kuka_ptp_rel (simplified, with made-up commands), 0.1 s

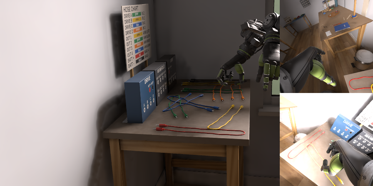R joints 110 20 -94 107 -109 75 -83, 467 40 144, 0 24 -97, 100 0 0, 13, tips 17 27 106, 18 67 108, 6 43 74, -10 40 66, -21 39 59. L joints 145 43 -122 119 -81 109 -27, 396 279 214, 24 0 -97, 0 -100 0, 72, tips 15 12 123, 15 -106 124, 6 -44 75, -10 -40 67, -21 -39 59. Torso joints 255. Base. Camera 643 1425 504, 14 -96 -26, -99 -13 -7

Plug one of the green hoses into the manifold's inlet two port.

R: PTP_REL {A1 -0.04, A2 0.06, A3 -0.01, A4 -0.04, A5 0.00, A6 -0.06, A7 -0.08}
R: GRIP(13.5)
L: PTP_REL {A1 -0.07, A2 -0.11, A3 0.00, A4 -0.10, A5 0.00, A6 -0.02, A7 -0.01}
SET_base({forward 17.1, left -0.7, turn_left -0.77})
